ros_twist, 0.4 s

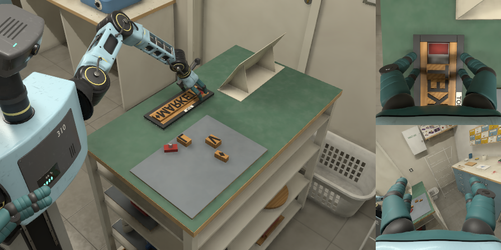R 368 -273 551, 66 75 -10, 68 -65 -34, 112, tips 19 -66 131, 19 66 131, -19 66 131, -19 -66 131. L 177 786 40, 15 43 -89, 94 -35 -1, 80, tips 18 48 131, 19 -48 131, -19 -48 131, -19 51 131. Base. Camera 659 -486 1032, -28 70 -66, 93 37 0

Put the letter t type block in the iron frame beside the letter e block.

right_twist: {linear: {x: 0.000, y: 0.000, z: 0.000}, angular: {x: 0.00, y: 0.00, z: 0.00}}
right_gripper: {position: 0.112}
right_thumb: {thumb_x: 0.000, thumb_y: 0.000, thumb_z: 0.000}
right_index: {index_x: 0.000, index_y: 0.000, index_z: 0.000}
right_middle: {middle_x: 0.000, middle_y: 0.000, middle_z: 0.000}
right_ring: {ring_x: 0.000, ring_y: 0.000, ring_z: 0.000}
left_twist: {linear: {x: 0.000, y: -0.002, z: 0.029}, angular: {x: 0.00, y: 0.00, z: 0.00}}
left_gripper: {position: 0.080}
left_thumb: {thumb_x: 0.000, thumb_y: 0.000, thumb_z: 0.000}
left_index: {index_x: 0.000, index_y: 0.000, index_z: 0.000}
left_middle: {middle_x: 0.000, middle_y: 0.000, middle_z: 0.000}
left_ring: {ring_x: 0.000, ring_y: 0.000, ring_z: 0.000}
cmd_vel: {linear: {x: 0.000, y: 0.000}, angular: {z: 0.000}}
